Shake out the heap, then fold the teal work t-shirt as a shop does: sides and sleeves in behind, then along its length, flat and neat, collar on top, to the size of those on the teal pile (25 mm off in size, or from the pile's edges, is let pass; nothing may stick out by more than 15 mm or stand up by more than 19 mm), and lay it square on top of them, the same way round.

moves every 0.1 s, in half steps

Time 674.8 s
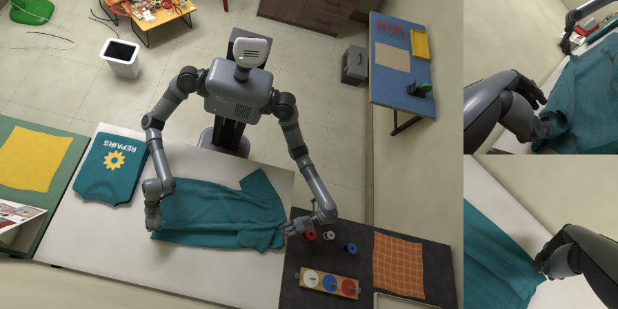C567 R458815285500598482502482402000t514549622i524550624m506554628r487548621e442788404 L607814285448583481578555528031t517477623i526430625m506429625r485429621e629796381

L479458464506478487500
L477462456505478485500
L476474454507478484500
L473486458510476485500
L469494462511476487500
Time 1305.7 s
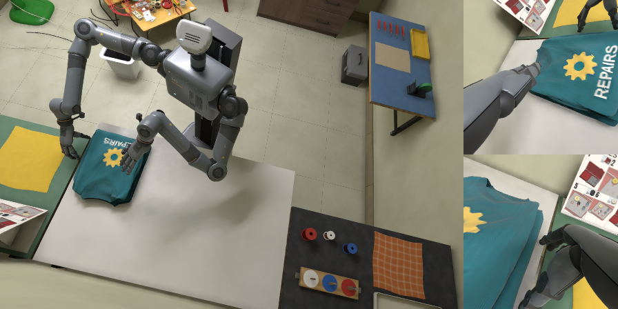C567 R353818380530595492472501404096t517487622i529606623m506607625r482607621e374728479 L437779361517597516572477565028t558397574i533358597m506347602r478356597e520778344

R501508502 L498482520506486490500e490434462
L499490510504492495500e496464481
R500500500
hold
hold
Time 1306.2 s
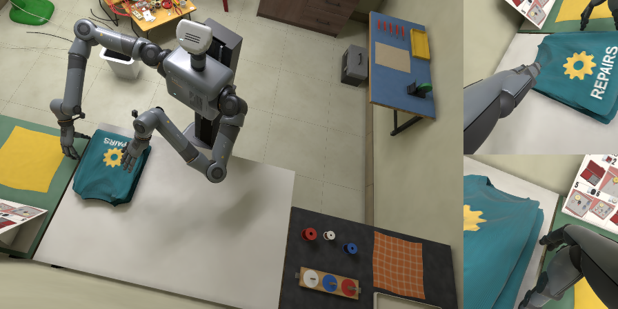C567 R353818380530595492472501404096t517487622i529606623m506607625r482607621e374729479 L437777363519596518568473568028t558397574i533358597m506347602r478356597e518768339

hold
L501500502
hold
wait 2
R502500499
R504500500
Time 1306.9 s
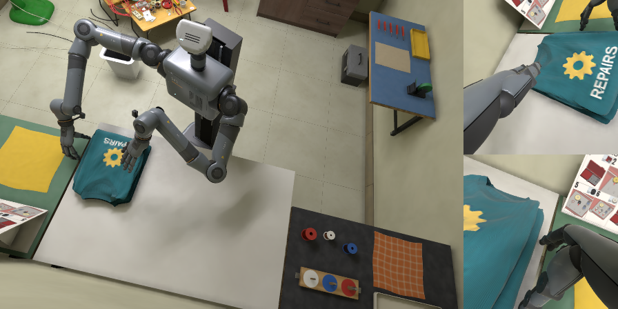C567 R354818380530595492472501404096t517487622i529606623m506607625r482607621e374729479 L437778363519596519568473568028t558397574i533358597m506347602r478356597e518769339

R509500499502502499500
R511500498
R511500496500502500500
R510500497500504500500
R511500498502504499500
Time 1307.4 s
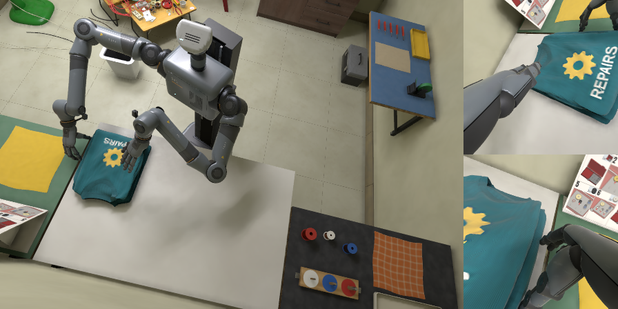C567 R356818379530595493470502405096t517487622i529606623m506607625r482607621e374728479 L437778363519596519568473568028t558397574i533358597m506347602r478356597e518769339

R511500498
R511498498500502500500
R511498498
R510496497
R508494498
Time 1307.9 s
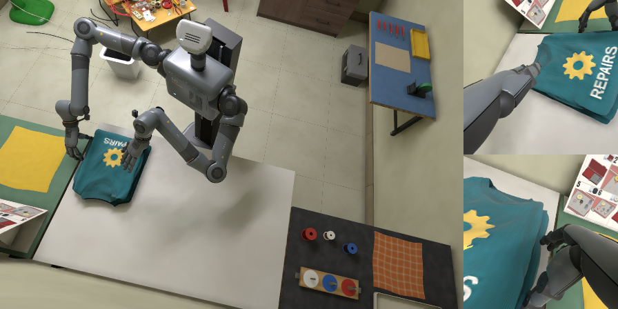C567 R359818379530595493469503405096t517487622i529606624m506607625r482607621e374727480 L437777363519596519568473568028t558397574i533358597m506347602r478356597e518769339

R508494498
R511494498
R511494498
R511496498
R510496497
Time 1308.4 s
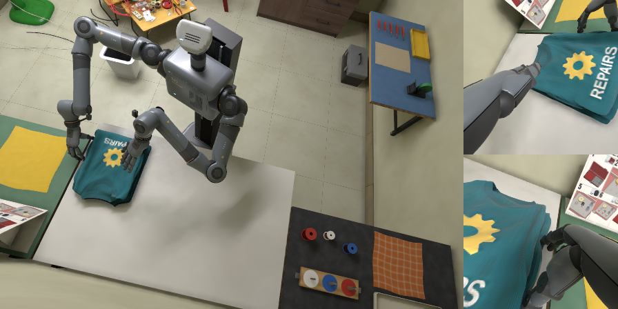C567 R361816378530595493469503405096t517487622i529606624m506607625r482607621e374726480 L437777363519596519568473568028t558397574i533358597m506347602r478356597e518769339

R506498499
R504500500
hold
hold
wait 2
R496500500
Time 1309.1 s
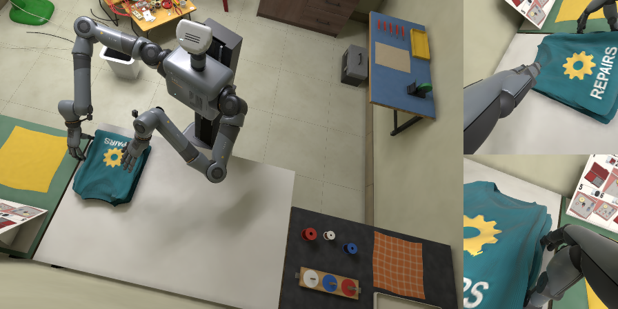C567 R362816378530595493469503405096t517487622i529606624m506607625r482607621e374726480 L437777363519596519568473568028t558397574i533358597m506347602r478356597e518769339

R489500502
R485500502
R483500503
R480500502
R479500503
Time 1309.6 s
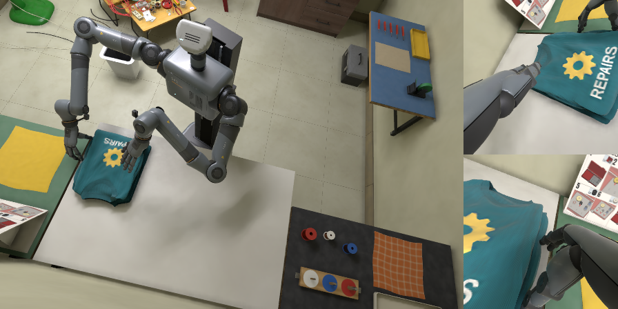C567 R359816378530595493469503405096t517487622i529606624m506607625r482607621e374727480 L437777363519596519568473568028t558397574i533358597m506347602r478356597e518769339

R480502505503500501500
R480500502
R485500502
R489500502
hold
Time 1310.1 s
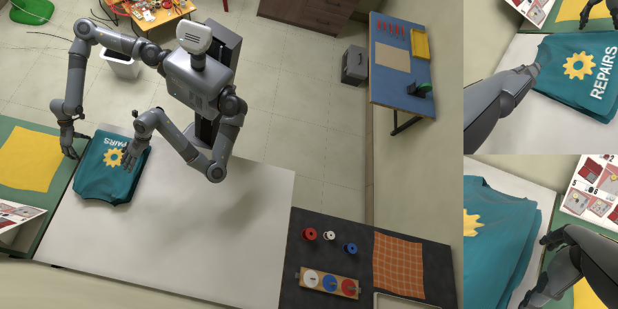C567 R353817379530595494469504405096t517487622i529606624m506607625r482607621e374728479 L437778363519596519568473568028t558397574i533358597m506347602r478356597e518769339

R498500501
hold
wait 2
R500494496501506502500t500505501i499491501m500495499r501494500 L500508496498504504500e515496494
R500488493503510505500t500510502i499485501m500489500r501488500 L500516493495510507500e531492489
R500480488506512506500t500512501i499486500m500488500r501488500 L501522490494516513500e543490487
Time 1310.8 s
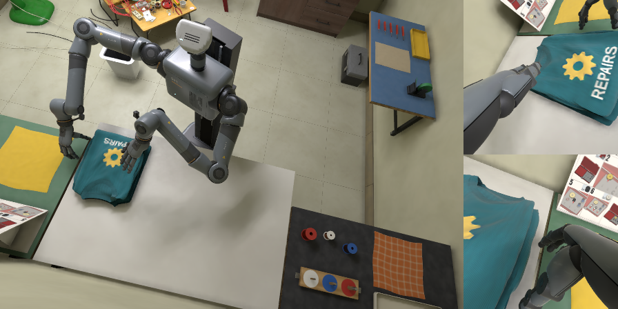C567 R353816379528596494465504406090t517492623i528596625m506601624r483600621e374727479 L437779362517597516571476566028t558397574i533358597m506347602r478356597e521768338

R501476486507516508500t500514500i499488500m500488500r501488500 L499528487493518516500e551500492
R502476483507518508500t500511500i499488500m500488500r501488500 L500532484493520516500e550510499
R502478483507518508500t500512500i499487500m500488500r501488500 L498532485493520516500e550518503
R501478481508518509500t500514500i499488500m500488500r501488500 L498532485491520517500e544526512
R501478481508518509500t500512500i500495500m500488500r501488500 L498530485490520515500e545528514
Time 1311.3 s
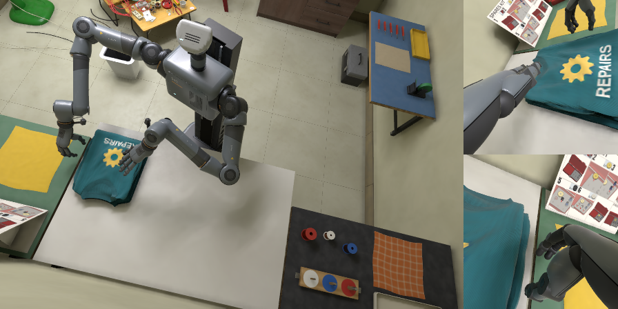C567 R353810375521598496451507413054t517510624i526578625m506583625r484582621e374725478 L436787358506600508584491554028t558397574i533358597m506347602r478356597e535771338

R502480480505518509500t499500500i500499500m500499500r500495500 L500530484492520514500
R502482480505518509500t500508499i499493499m500498499r500496500 L500530484493520516500
R501484481507518508500t500501500i500498500m500497500 L500530484493520516500
R502488480508518509500t500504500 L500528484491520517500
R502490480508518509500t500503500i500499500m500499500 L499528482491520517500
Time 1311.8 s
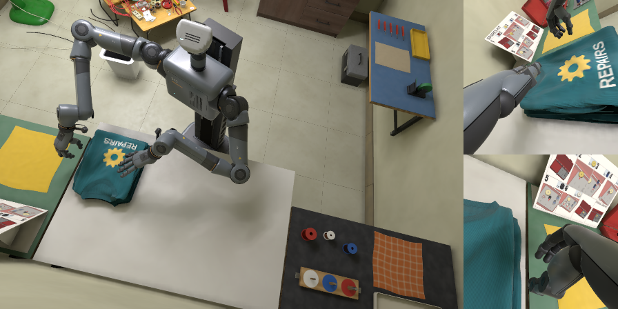C567 R353805369511599500435507424036t517520623i526571624m506574625r485573621e373726474 L435796353491600499593509535028t558397574i533358597m506347602r478356597e547775341

R504492479507518508500t501518496i499490498m500496499 L497528483493520516500
R502494480507520508500t500501500i500501500m500498500 L497528483495518515500
R502498480506520506500t500495501 L498526480494518513500
R505500476504522502500e497504463 L496524477495516512500
R506500474502526499500e498502457 L494522478500514512500
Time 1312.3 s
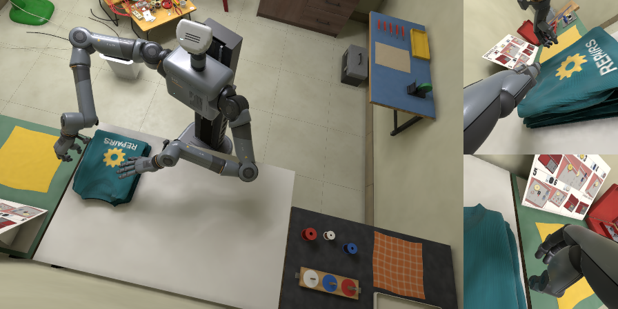C567 R353804363506600504421507439033t517522624i526572624m506572624r485573621e372728465 L434803348477597496596523516028t558397574i533358597m506347602r478356597e557776344

R507500473501526497500t500499500 L491522475502512511500
R509500472502526496500 L490520474501512509500
R511500471501526497500 L489518476501512509500
R513500470501526497500 L489518476501512509500
R513498470501526497500 L489520476499512510500
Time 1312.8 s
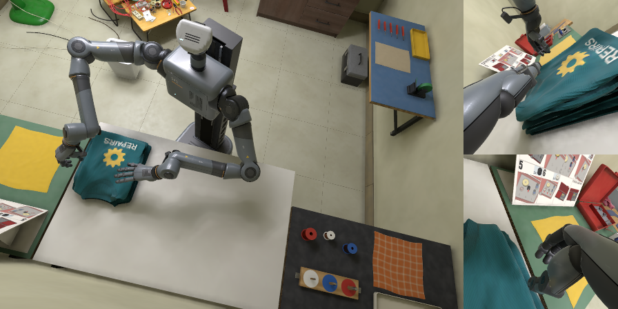C567 R356804355510599503409510461034t517521624i526572624m506572624r485573621e372730453 L430809342468595500595532505028t558397574i533358597m506347602r478356597e558774343

R513498470501528497500 L486520476499512510500
R514500471502526499500 L487520477501512509500
R513502474502526499500 L491522480501514509500
R510500481501526497500 L492524486499514510500
R509500483501526497500 L493526488499512510500
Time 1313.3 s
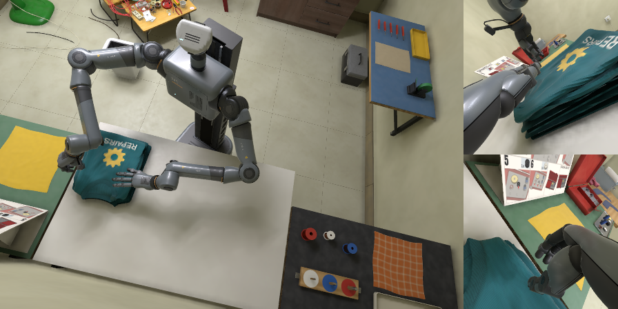C567 R359804348513599501402513486034t517521624i526572624m506572624r485573621e374733441 L427815336460592504591540493028t558397574i533358597m506347602r478356597e556770340

R506502487501522497500 L497530490500510507500
R504506491502518499500 L499534494500508504500
R501524495502510499500e506504483 L499542498499504503500
R501542497 L500548500e488506500
R500542500 L501542502e490504499
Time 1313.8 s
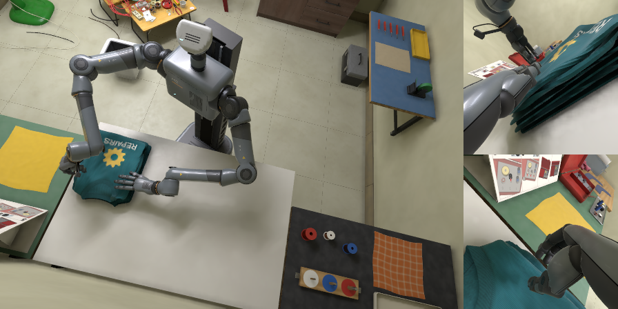C567 R360809345514599500401514499034t517521624i526572624m506572624r485573621e376735435 L426826335456590506589544487028t558397574i533358597m506347602r478356597e553768338

R500534500 L500528500e491506501
R500518500 L500516500
hold
hold
hold
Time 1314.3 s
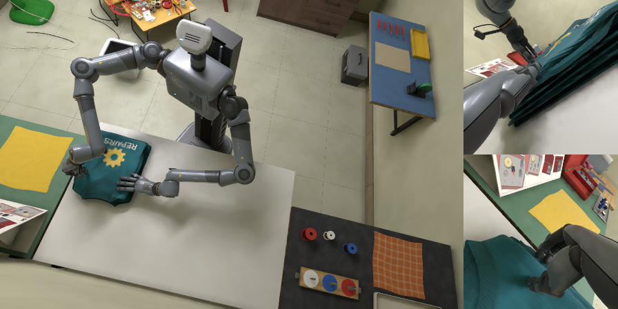C567 R360813345514599500401514499034t517521624i526572624m506572624r485573621e376737434 L426829335456590506589544487028t558397574i533358597m506347602r478356597e552768338

hold
hold
L500504500
L500508500
L500510500
L502510499
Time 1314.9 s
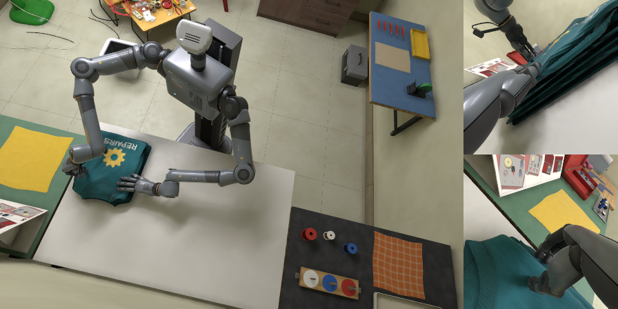C567 R360813345514599500401514499034t517521624i526572624m506572624r485573621e376737434 L426831335457590506589544487028t558397574i533358597m506347602r478356597e552769338

L503510501
L501510502
L500512500
L500510500
L500508500
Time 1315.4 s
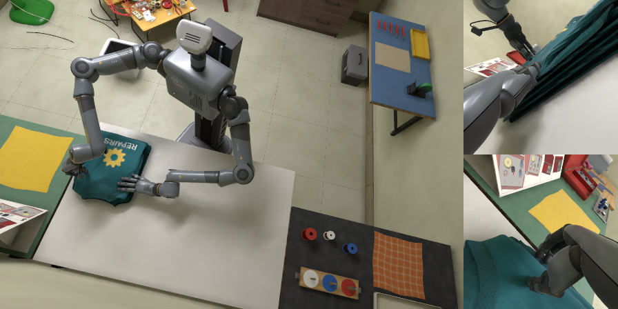C567 R360813345514599500401514499034t517521624i526572624m506572624r485573621e376737434 L426833335456590506589545487029t558397574i533357596m506346601r478355596e551769338

L502508499r500501501
L502508499m500501501
L500510500t501500500r500502502
hold
L502508499t501500499i500501502m500502502
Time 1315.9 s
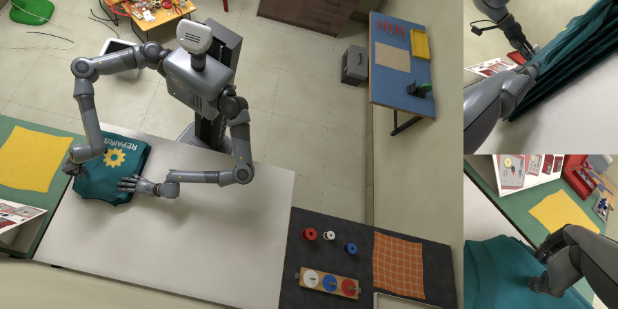C567 R360813346514599500401514499034t517521624i526572624m506572624r485573621e376737434 L426834335455589506588545487029t558397574i533357595m506346600r478355596e551769338

L502508499501500497500
Lr500502502
hold
Li500502502r500502503
L502508499t501501501m500502502r500502503
R500502500500502507500 L502510499r500503503
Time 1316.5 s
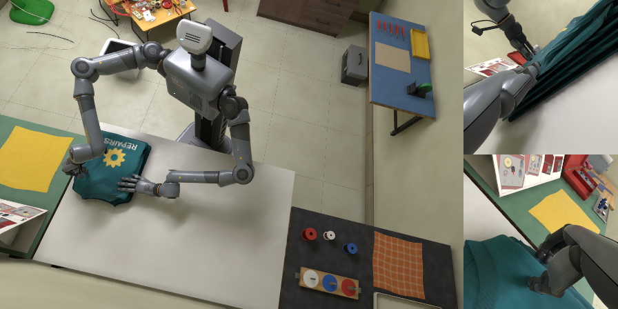C567 R360813346514599500401514499034t517521624i526572624m506572624r485573621e376737434 L426834335455589507588546488028t558396573i533357596m506347601r478355596e551769338

R500504500500502512500 L502512499i500502502
R502504499499500514500 Lm500502503
R502502499500500516500 Lt499500500
R502504499500500516500 Li500503503
R500504500501500513500 L502512499t498499500r500503503
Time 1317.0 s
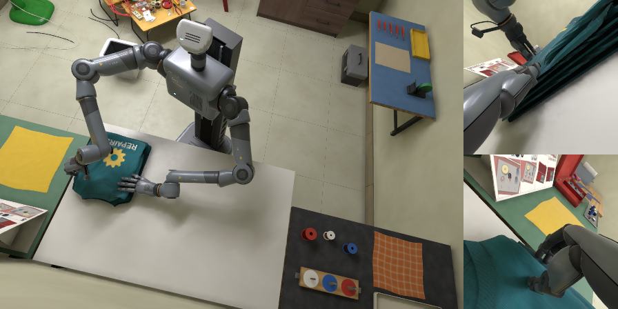C567 R360814346500600500400500499034t517521624i526572624m506572624r485573621e377738433 L426834335454589507588546488029t557397574i533357596m506347601r478356596e551769338

R500504500501500509500 Lt496499500
hold
L503512498r500502503
L503514498
Lm500503503
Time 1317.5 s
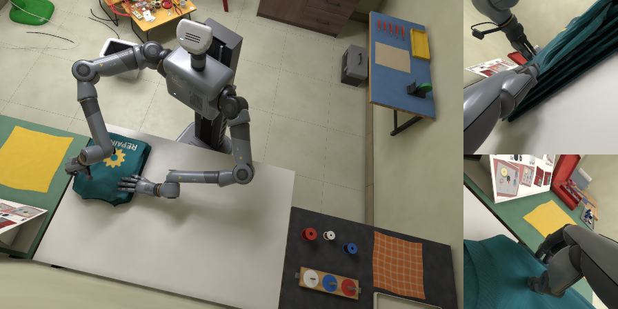C567 R360814346496600500400496499034t517521624i526572624m506572624r485573621e377738432 L426834335454589506588546488028t555396574i533357596m506347601r478355596e551769338

Lr500503504
hold
hold
R498502497 Li500503504
hold
Lr500503503
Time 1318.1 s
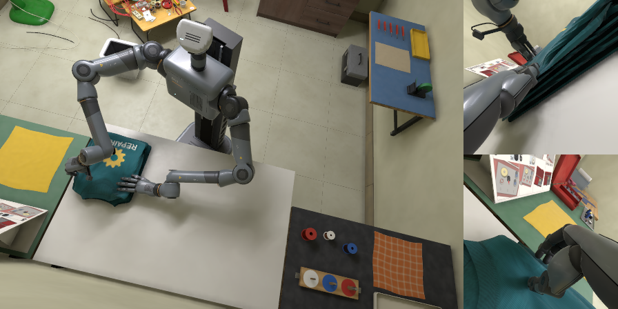C567 R360814345496600500400496499034t517521624i526572624m506572624r485573621e377738432 L426834335454589506588546488028t555396574i533357596m506347601r478355597e551769338

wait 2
Lr500503503
Rt500503500i500498500m500497500r500497500
R497502499t500505500i500496500m500495500r500495500
R497502499501500497500t500505500i500496500m500495500
Rt500505500i500496500m500495500r500495500
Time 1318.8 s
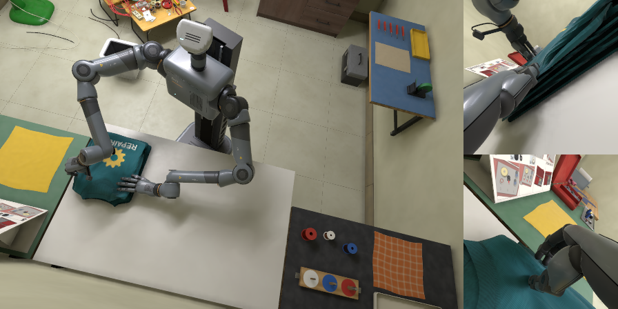C567 R360814346497600500400497499027t517525624i526569624m506568624r486568621e377738432 L426834335454589506588546488028t555396574i533357596m506347601r478356597e551769338

Rt500504500i500496500m500495500r500495500
R499500498499500498500t500504500i500496500m500495500r500495500
R497500499t500505500i500496500m500495500r500495500
R497502499501500497500t500505500i500496500m500495500r500495500
Rt500505500i500495500m500495500r500495500 Li499504503
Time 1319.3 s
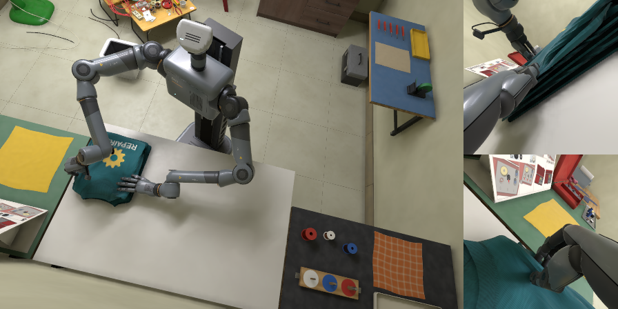C567 R360814346498600500400498499015t517530624i525563625m506561625r486561621e377738433 L426834335454589506588546488028t555396574i533357596m506347601r478356597e551769338

Rt500505500i500495500m500495500r500495500
R499500498499498498500t500506500i500495500m500495500r500495500
Rt500506500i500495500m500494500r500495500
R497502499501500497500t500507500i500495500m500494500r500495500 Li499504505
Rt500508499i499494500m500494499r500495500
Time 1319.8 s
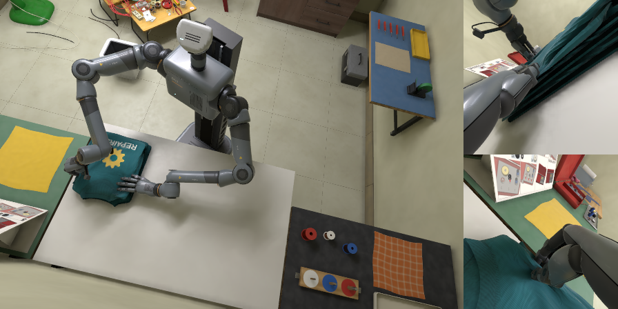C567 R360814346501600500400501499003t516536625i524556625m506553626r487553621e377738433 L426834335454589506588546488027t555396574i533358596m506347601r478356597e551769338

Rt500507499i499493500m500494499r500495500 Lt499499500i499503505
Rt500505498i499492498m500497498 Li499503504
Rt501516495i499492497m500494497
Rt504533487i499485493m500490494
Rt507547477i498479489m500485492
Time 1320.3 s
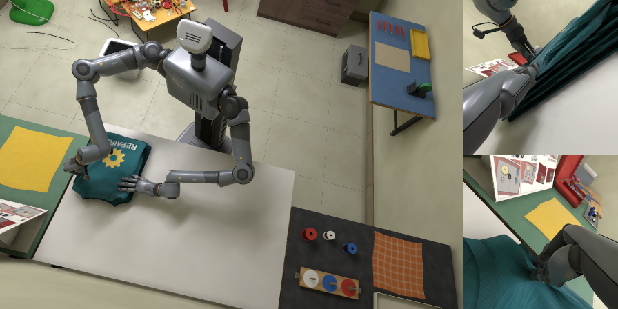C567 R360814346501600500400501499000t516534625i524550625m506552626r487548621e377738433 L426834335454589506588546488027t555396574i533357597m506347601r478356597e551768338

Rt508550473i498477487m500484491
hold
hold
hold
R497500499
R495498499t510544475 Li499503503
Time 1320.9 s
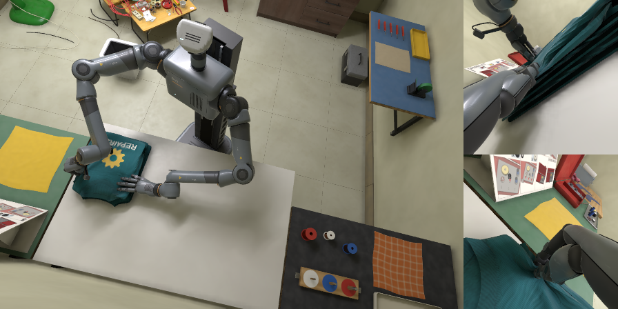C567 R360814346501600500400501499000t513540624i524551625m506554627r487548621e377738433 L426834335454589506588546488027t555396574i533357597m506347601r478356597e551768338

R495494499
R493492500m500481490 Lr501503504
R493492500
R493494500 Lm500503504
R493496500
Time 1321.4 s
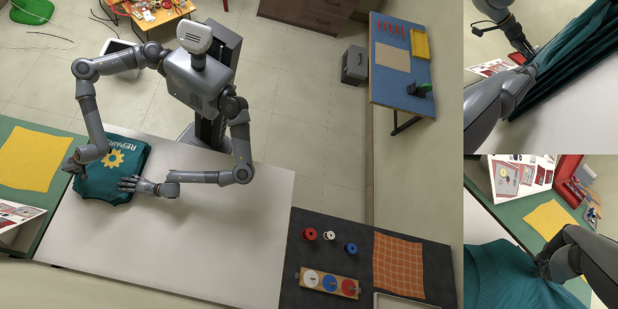C567 R359812346501600500400501499000t512541624i524550625m506555627r487548621e377737434 L426834335454589506588546488027t555396574i533357596m506347601r478356597e551769338

R495498499 Lr501504503
Lm500503503
R497500499 Lt499500501
hold
Lt497500501
Lt498500500
Lt498499500
